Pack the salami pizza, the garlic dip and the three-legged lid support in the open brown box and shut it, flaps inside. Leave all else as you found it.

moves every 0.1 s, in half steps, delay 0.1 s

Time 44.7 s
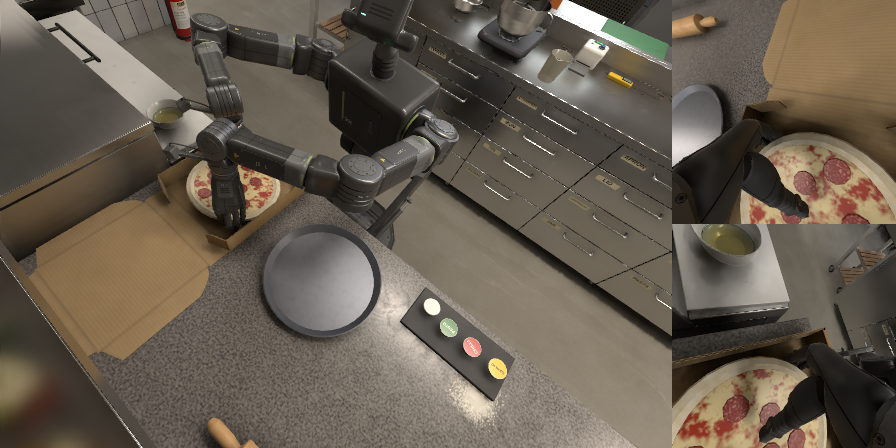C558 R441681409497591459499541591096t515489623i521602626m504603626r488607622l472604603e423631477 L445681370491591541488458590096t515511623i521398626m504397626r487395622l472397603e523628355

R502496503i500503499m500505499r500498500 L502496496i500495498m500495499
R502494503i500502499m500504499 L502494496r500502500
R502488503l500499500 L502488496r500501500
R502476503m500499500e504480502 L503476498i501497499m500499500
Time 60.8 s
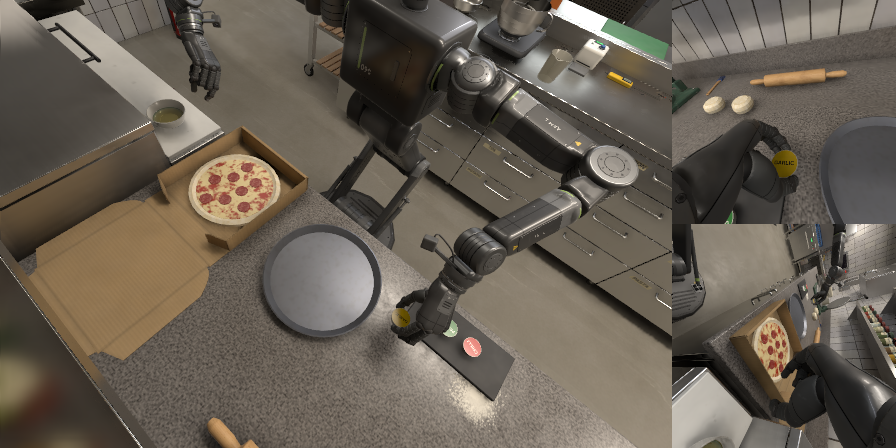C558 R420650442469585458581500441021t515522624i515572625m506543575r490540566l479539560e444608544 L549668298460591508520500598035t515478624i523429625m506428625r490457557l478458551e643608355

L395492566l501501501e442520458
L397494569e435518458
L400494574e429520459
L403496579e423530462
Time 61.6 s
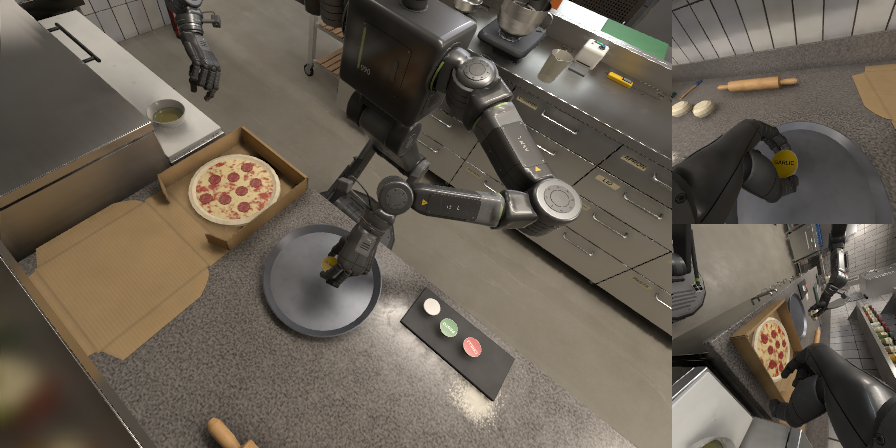C558 R420650442469585458581500441021t515522624i515572625m506543575r490540566l479539560e444608544 L511667326460591508520500598035t515478624i523429626m506428625r490458559l478459553e616618340

L419496593
L424496595
L426498598
L429498599e384522505
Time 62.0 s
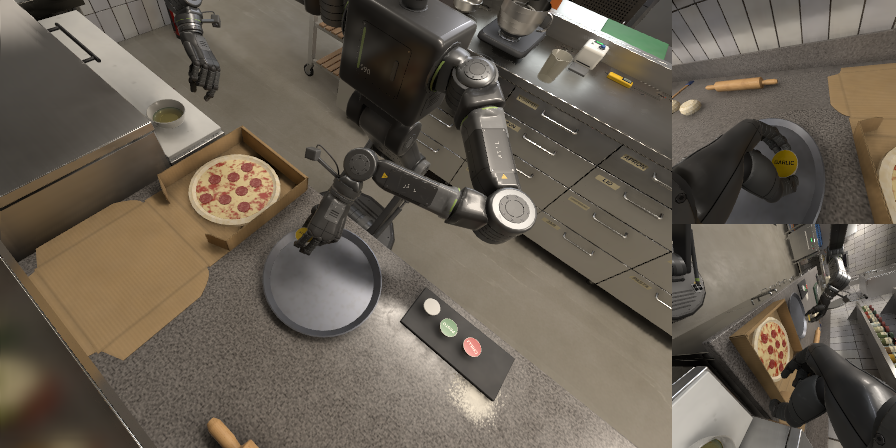C558 R419650442469585458581500441021t515522624i515572625m506543575r490540566l479539560e444608544 L495666345460592508520500598035t515478624i523429626m506428625r490458559l478459553e596624336

L428496602e379518512
L430496601e378516522
L432498600e381518532
L433498599e383514542
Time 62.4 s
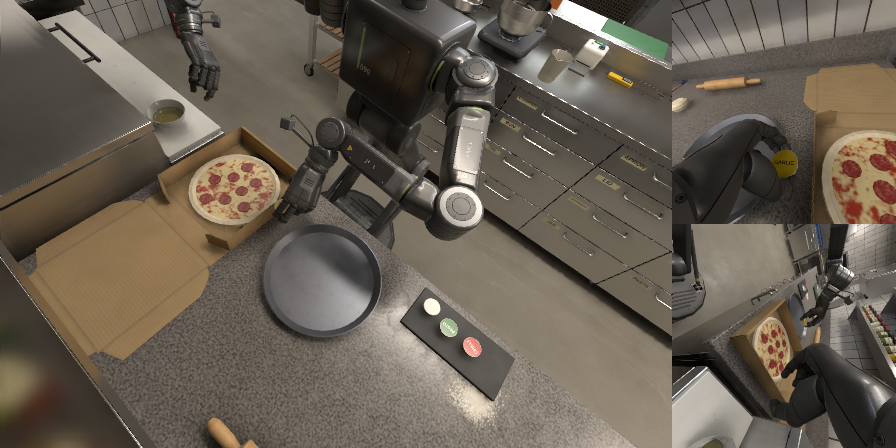C558 R419651442469585458581500441021t515522624i515572625m506543575r490540566l479539560e444608544 L479666367460592508520500598035t515478624i523429626m506428625r490458559l478459553e567629341

L433498599e386512550
L436502595e394512557
L447520579e419518551
L459538560
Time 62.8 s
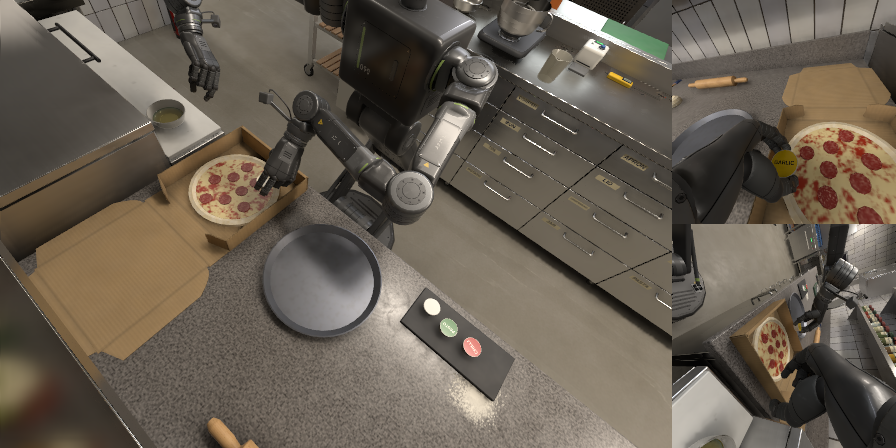C558 R419651442469585458581500441021t515522624i515572625m506543575r490540566l479539560e444608544 L466667385461592508520500598035t515478624i523429626m506428625r490458559l478459553e546631351

L477556535
L487560522
L495552510
L497538507
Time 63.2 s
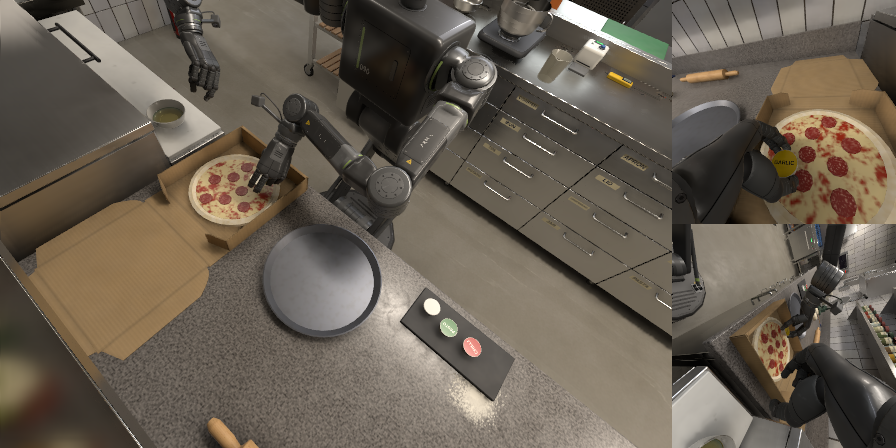C558 R419651442469585458581500441021t515522624i515572625m506543575r490540566l479539560e444608543 L463677390461592508520500598035t515478624i523429626m506428625r490458559l478459553e543636355

L499526503
L502520499e501504502
hold
hold
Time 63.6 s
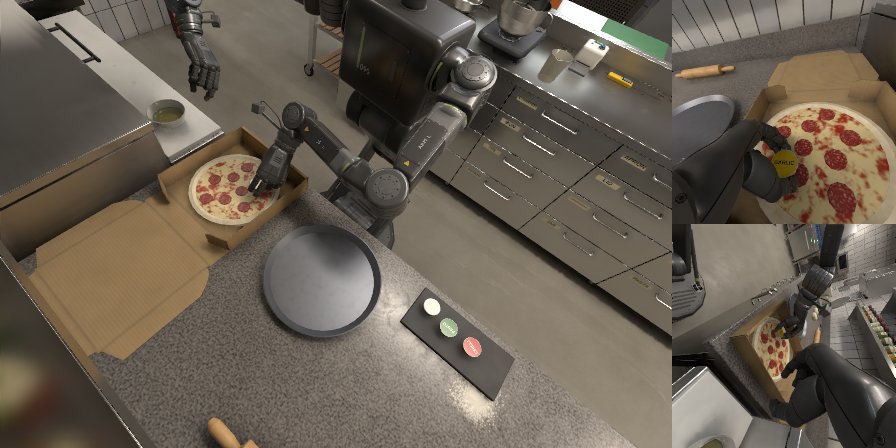C558 R419650442469585458581500441021t515522624i515572625m506543575r490540566l479539560e444608543 L462683391460591508520500598035t515478624i523429626m506428625r490458559l478459553e543639357

L503500501t499494499m501502500
hold
hold
Lt500497500i500501500m500501500
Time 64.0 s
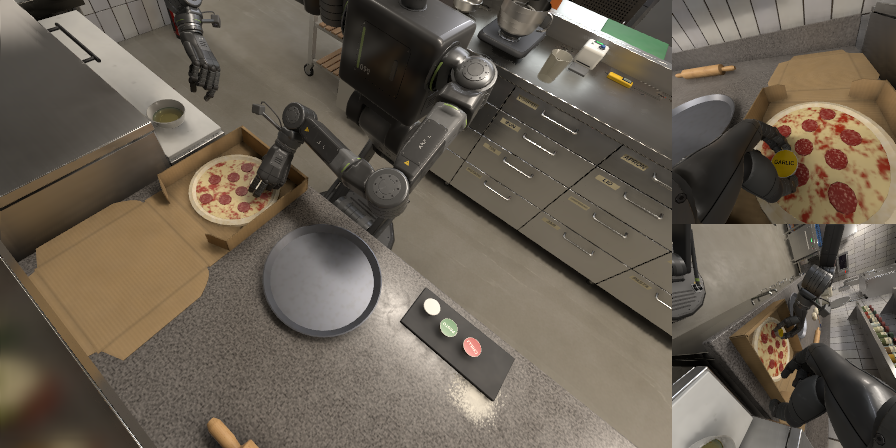C558 R419651442469585458581500441021t515522624i515572625m506543575r490540566l479539560e444608543 L462683391460592508520500598035t514478624i524429626m507428625r490458559l478459553e543639357

Lt501500500i499500500m499500500
Lt501501500i500499500m499499500
Lt500502500i500498500m500498500
Lt500502500i500497500m500497500
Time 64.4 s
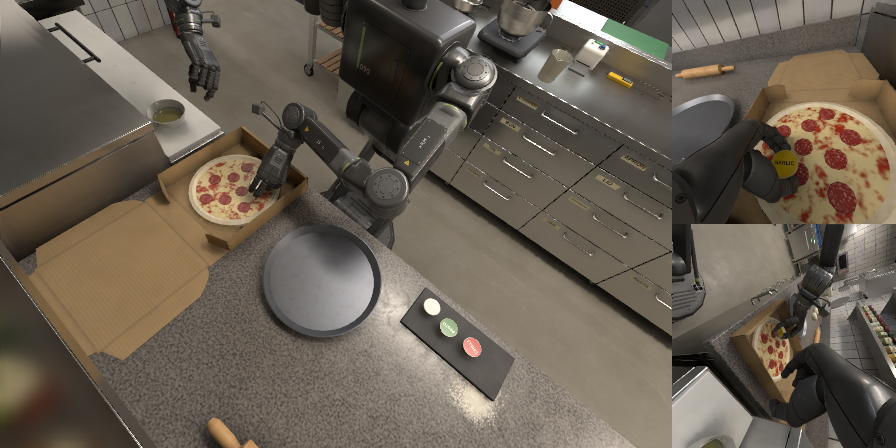C558 R419651442469585458581500441021t515522624i515572625m506543575r490540566l479539560e444608543 L462683391460592508520500598038t515480625i523427626m506427625r490458559l478459553e543639357

Lt500503500i500497500m500496500
Lt500508500i500492500m500490501r500500502l500500502
Lt500512500i500488500m500483501r500502503
Lm500483500r500503504
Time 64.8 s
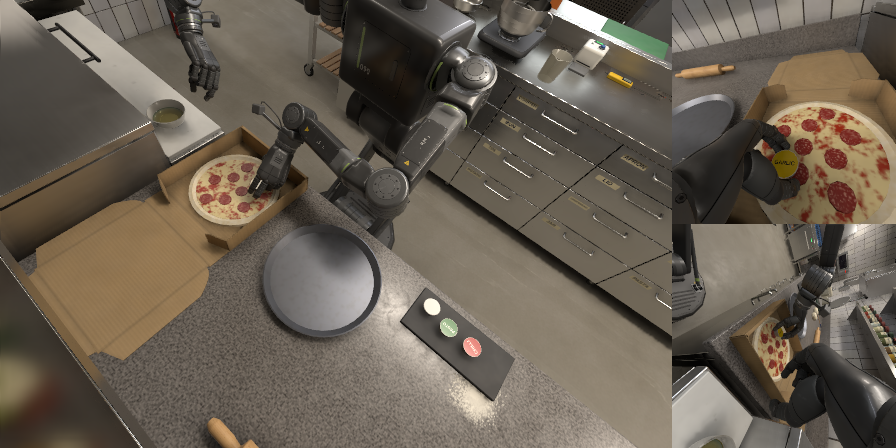C558 R419651442469585458581500441021t515522624i515572625m506543575r490540566l479539560e444608543 L462683391460592508520500598049t515485625i523421626m507422625r490458560l478459554e543639357

Lm499486500r500502503l500500502
Lt500502500m499492500r500500502
Lm499496500r500500502
L503496498m499498500r500500502l500500502
L503490498m499500500r500500502
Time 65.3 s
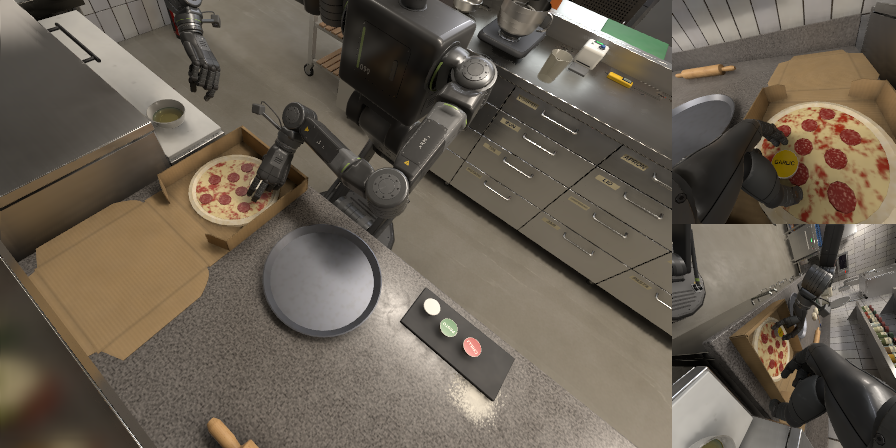C558 R419651442469585458581500441021t515522624i515572625m506543575r490540566l479539560e444608543 L462683391460592508520500598068t515493625i523414626m506406625r490461564l478459556e543639357

L505480497m500502501r500499502l501502503
L508468498m501507501
L512458493m501507501l501501501
L514450489m500506500
